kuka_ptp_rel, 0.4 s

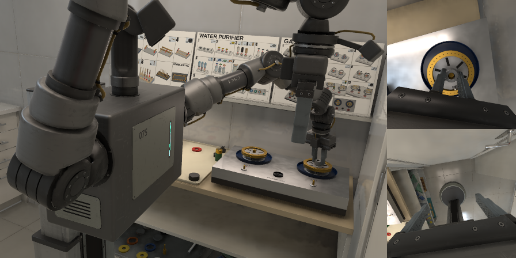R joints 164 -1 -141 92 -32 72 -172, 450 -76 479, 0 0 -100, 0 -100 0, 110. L joints -56 133 3 65 -36 33 -10, 529 702 133, 9 15 -99, 85 -53 0, 27. Torso joints 722. Base. Camera 458 -642 631, -32 90 -30, 93 36 5

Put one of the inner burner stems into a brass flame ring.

L: PTP_REL {A1 -0.14, A2 -0.08, A3 0.09, A4 0.21, A5 0.12, A6 -0.28, A7 0.14}
L: GRIP(17.0)
